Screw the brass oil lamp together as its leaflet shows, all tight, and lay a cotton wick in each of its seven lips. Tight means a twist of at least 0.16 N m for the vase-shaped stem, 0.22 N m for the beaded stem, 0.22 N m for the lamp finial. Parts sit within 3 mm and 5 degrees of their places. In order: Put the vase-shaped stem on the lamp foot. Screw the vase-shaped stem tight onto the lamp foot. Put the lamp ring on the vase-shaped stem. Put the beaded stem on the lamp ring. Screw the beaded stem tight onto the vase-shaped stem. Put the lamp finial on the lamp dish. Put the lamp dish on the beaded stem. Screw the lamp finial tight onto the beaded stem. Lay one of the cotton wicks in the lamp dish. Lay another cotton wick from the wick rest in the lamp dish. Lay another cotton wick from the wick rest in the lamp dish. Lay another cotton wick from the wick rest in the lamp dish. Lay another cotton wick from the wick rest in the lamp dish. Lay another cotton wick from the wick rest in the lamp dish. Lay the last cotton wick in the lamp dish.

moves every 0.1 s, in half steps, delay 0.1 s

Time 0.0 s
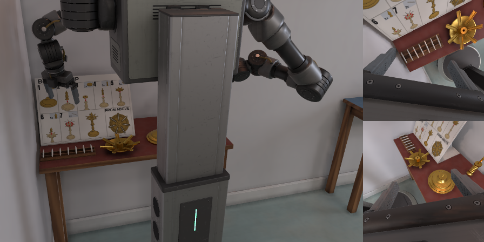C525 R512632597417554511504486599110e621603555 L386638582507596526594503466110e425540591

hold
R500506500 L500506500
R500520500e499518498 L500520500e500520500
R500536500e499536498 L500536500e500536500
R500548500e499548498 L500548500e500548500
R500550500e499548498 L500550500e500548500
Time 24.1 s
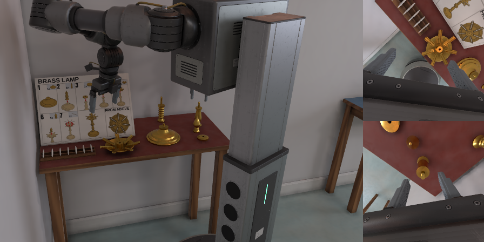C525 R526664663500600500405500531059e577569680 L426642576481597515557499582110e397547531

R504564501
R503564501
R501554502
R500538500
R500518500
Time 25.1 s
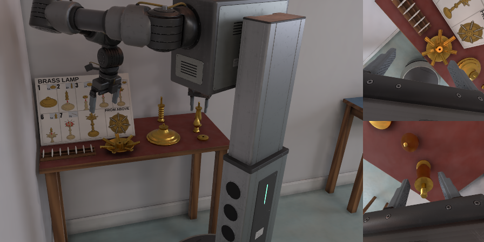C525 R526680663500600500405500531049e576578678 L426642576481597515557499582110e397547531

R500500500500500500460
R500500500500500500465
hold
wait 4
R500482500
R500458500
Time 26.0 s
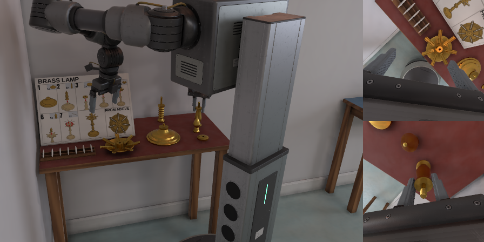C525 R526680663500600500405500531033e576578678 L426642576481597515557499582110e397547531

R497422499500494500500
R493392492500488500500
R484368485500482500500e485406518
R475362477500478500500e469384515
R459368464500476500500e441372507
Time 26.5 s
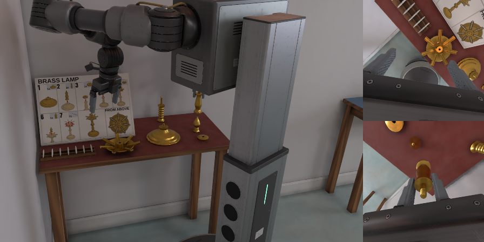C525 R525657661500600500403500522033e577566681 L426642576481597515557499582110e397547532

R445382450500474500500
R424412432500472500500e399416480
R408446419500472500500e379450467
R399486409500472500500e365484456
R398518407500474500500e366514447
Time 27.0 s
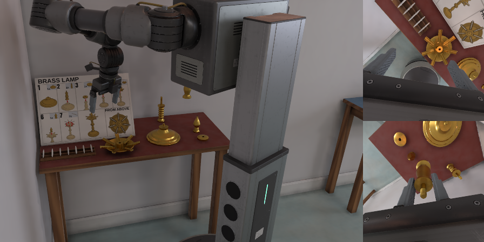C525 R505636644500600500400500498033e550543676 L426642576481597515557499582110e397547531

R404548412500476500500
R413566419500478500500
R429578434500482500500
R449578453501486502500
R474566475
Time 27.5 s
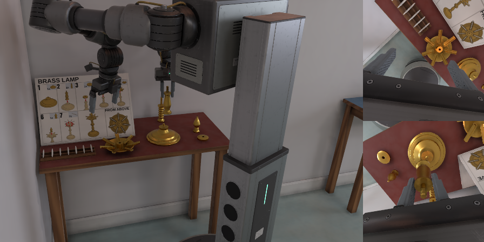C525 R485653626501600500402501480033e525556662 L426642576481597515557499582110e397547532

R491548493
R501526502
hold
hold
hold
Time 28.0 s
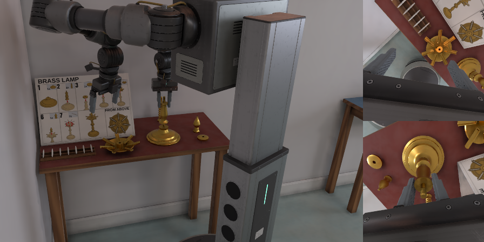C525 R484660625500600500402500479033e523561660 L426642576481597515557499582110e397547532

R502506499
R502514499
R504518499
R500514500
R500510500
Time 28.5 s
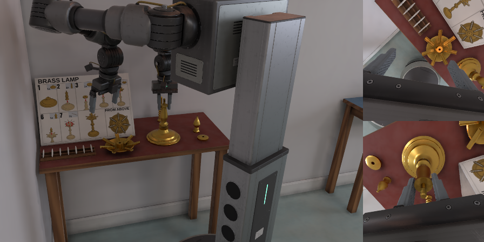C525 R484663625500600500402500479033e523564660 L426642576481597515557499582110e397547531

hold
R501500497
hold
hold
R501500497500548500500
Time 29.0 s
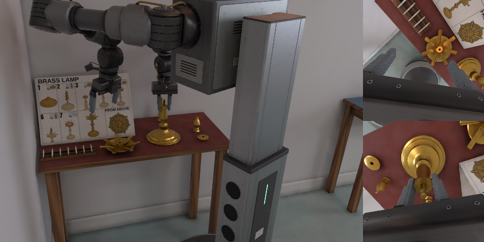C525 R484664625500600501402500479033e523564660 L426642576481597515557499582110e397547532

R501500497498598501500
R501500497498628501500
R501500497498632501500
R501500497500634500500e505510502
R501500497500634500500e500504500
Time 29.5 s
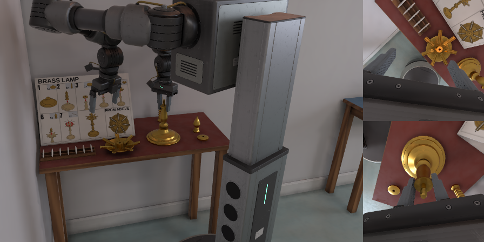C525 R484664625500600500428500569033e526569661 L426642576481597515557499582110e397547532

R501500497500632500500e498496501
R501500497500630500500e500502500
R501500497500632500500e497496499
R501500497500630500500e499504498
R501500497500630500500e499504498
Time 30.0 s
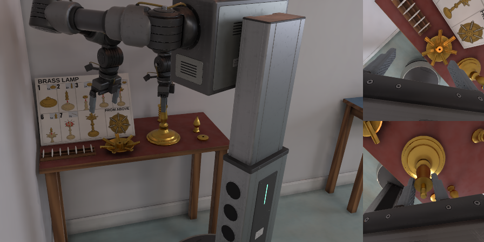C525 R484664625500600500531500595033e525569661 L426642576481597515557499582110e397547531

R501500497500630500500e500500500
R501500497500632500500e497496499
R501500497501632502500e500500500
R502500499501630502500e502508499
R502500499500630500500e500500500
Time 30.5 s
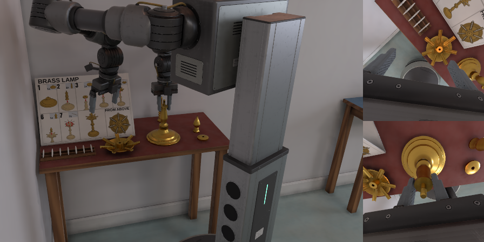C525 R484664625500600500597500525033e525569661 L426642576481597515557499582110e397547531

R501500497498630501500e503504501
R501500497498632501500e497498499
R501500497500630500500e503504501
R502500499500630500500e497496499
R502500499501630502500e503502501
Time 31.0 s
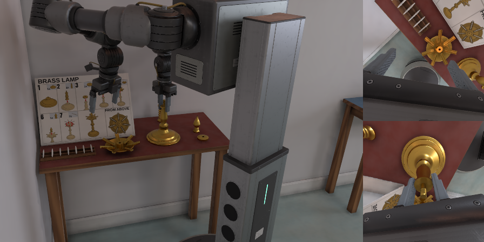C525 R484664625500600500565500424033e525569661 L426642576481597515557499582110e397547531

R502500499501630502500e500498500
R502500499500630500500e500502500
R502500499500622500500
R501500497500580500500
R501500497500534500500
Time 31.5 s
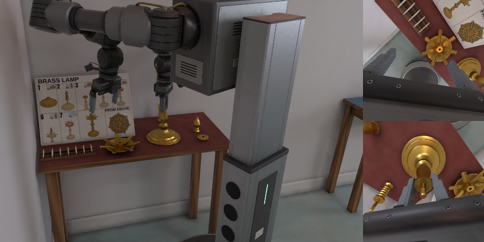C525 R484664625500600500465500406033e526570661 L426642576481597515557499582110e397548531

R501500497500508500500
hold
hold
R501502497500498500512
hold
hold
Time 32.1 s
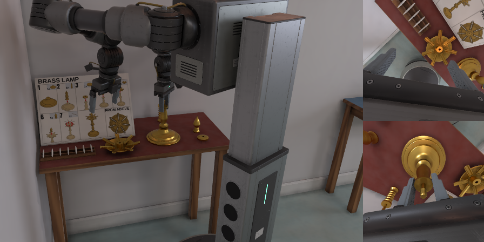C525 R484664625500600500458500409033e526571661 L426642576481597515557499582110e397547531

hold
hold
hold
R501500502500474500500
R501500502500426500500e491478499
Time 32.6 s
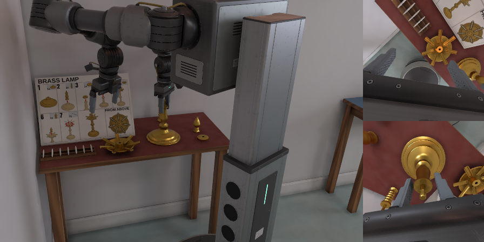C525 R484664625500600500463500407045e526571661 L426642576481597515557499582110e397548531

R500500500500388500500
R500498500500372500500
R500498500500372500500e489470498
R501498502500370500500
R500500500500370500500
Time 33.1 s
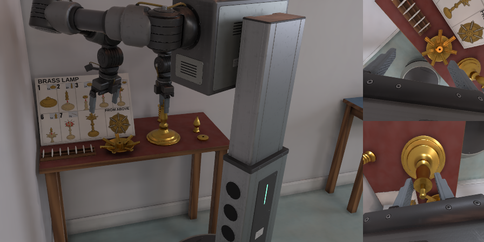C525 R484664625500600500551500414045e524565660 L426642576481597515557499582110e397547531

R502500499500370500500e481468490
R500498500500372500500
R500498500500370500500
R500500500500370500500
R500500500500372500500e494488496
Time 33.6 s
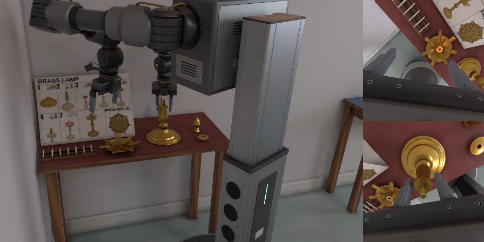C525 R484664625500600500600500509045e520558658 L426642576481597515557499582110e397547531

R500500500500372500500
R502500499500370500500e500500500
R500498500500370500500e503500503
R500498500500370500500e503502503
R500498500500370500500e500500500
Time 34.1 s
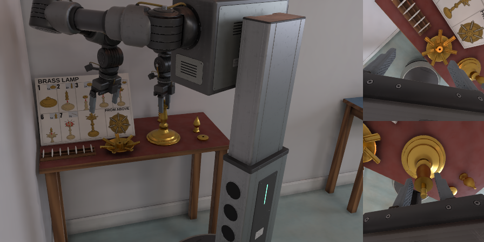C525 R484664625500600500527500596045e519556657 L426642576481597515557499582110e397548531

R500500500500370500500e500496500
R500500500500372500500e503504501
R500500500500370500500
R500500500500370500500e500502500
R500500500500370500500e500500500
